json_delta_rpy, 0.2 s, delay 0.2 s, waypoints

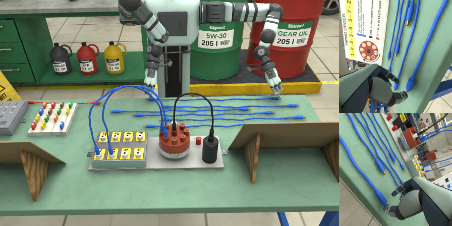R 386 -110 40, -1 -20 -98, 100 -3 0, 14, tips 13 21 104, 13 58 106, 5 36 62, -9 33 55. L 400 484 39, 1 50 -87, -100 2 0, 14, tips 13 -21 105, 12 -58 105, 5 -36 62, -8 -34 55. Base. Camera 1554 -1 856, -78 -1 -63, 0 100 -2

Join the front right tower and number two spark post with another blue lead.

{"right": {"position": {"x": 2.3, "y": 6.9, "z": -22.4}, "rotation": {"roll": -0.2, "pitch": 0.1, "yaw": -0.3}, "thumb": {"thumb_x": 0.8, "thumb_y": -0.3, "thumb_z": 0.8}, "index": {"index_x": 0.2, "index_y": 0.4, "index_z": -0.1}, "middle": {"middle_x": -0.1, "middle_y": 0.1, "middle_z": 0.7}, "ring": {"ring_x": -0.2, "ring_y": 0.2, "ring_z": -0.1}}, "left": {"position": {"x": 1.3, "y": -5.8, "z": -21.4}, "rotation": {"roll": 0.0, "pitch": 0.0, "yaw": -0.1}, "thumb": {"thumb_x": -0.4, "thumb_y": 0.4, "thumb_z": 0.0}, "index": {"index_x": -0.1, "index_y": 0.3, "index_z": -0.1}, "middle": {"middle_x": 0.0, "middle_y": -0.1, "middle_z": 0.2}, "ring": {"ring_x": 0.0, "ring_y": 0.0, "ring_z": 0.1}}, "base": {"forward": -0.1, "left": -0.1, "turn_left": 0.0}}
